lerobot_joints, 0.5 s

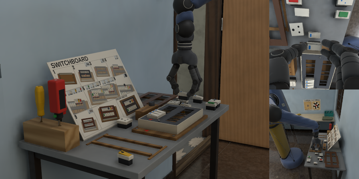R joints 88 58 -119 104 -61 -8 -42, 661 -437 96, 0 0 -100, -100 7 0, 39, tips 0 -32 176, 15 30 178, -15 30 178. Torso joints 814. Camera 136 995 467, 46 -86 -23, -88 -47 -2
{"j1.pos": 88.0, "j2.pos": 58.1, "j3.pos": -118.8, "j4.pos": 104.0, "j5.pos": -60.5, "j6.pos": -8.5, "j7.pos": -41.9, "grip.pos": 26, "thumb_x.pos": 0.0, "thumb_y.pos": -31.9, "thumb_z.pos": 176.1, "index_x.pos": 15.2, "index_y.pos": 29.9, "index_z.pos": 177.8, "middle_x.pos": -15.2, "middle_y.pos": 30.2, "middle_z.pos": 177.9, "t1.pos": 813.8}

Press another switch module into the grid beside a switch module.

{"j1.pos": 87.6, "j2.pos": 49.3, "j3.pos": -115.6, "j4.pos": 106.4, "j5.pos": -63.9, "j6.pos": -8.9, "j7.pos": -30.1, "grip.pos": 16, "thumb_x.pos": 0.0, "thumb_y.pos": -24.6, "thumb_z.pos": 173.7, "index_x.pos": 15.2, "index_y.pos": 25.2, "index_z.pos": 176.2, "middle_x.pos": -15.2, "middle_y.pos": 23.8, "middle_z.pos": 176.5, "t1.pos": 815.9}
